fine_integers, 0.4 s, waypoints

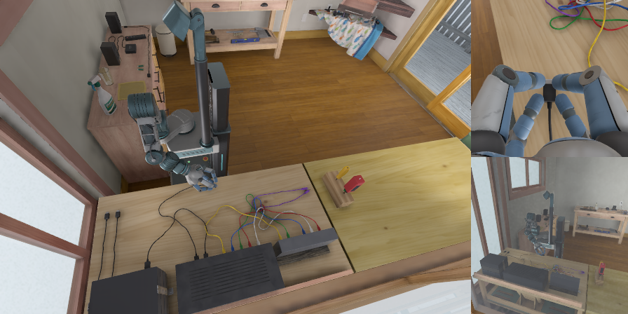R -44 432 71, -71 26 -65, 68 50 -54, 27, tips 0 -21 156, 18 0 155, 0 25 157, -25 0 157. Base. Camera 32 959 1083, -19 -54 -82, -97 25 7
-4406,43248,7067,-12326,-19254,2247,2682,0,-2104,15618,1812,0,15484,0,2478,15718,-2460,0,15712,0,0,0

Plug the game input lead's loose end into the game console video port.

4182,46521,17667,-13530,-17223,1372,1153,0,-2144,15587,1825,0,15491,0,1950,15535,-1955,0,15534,3,0,1
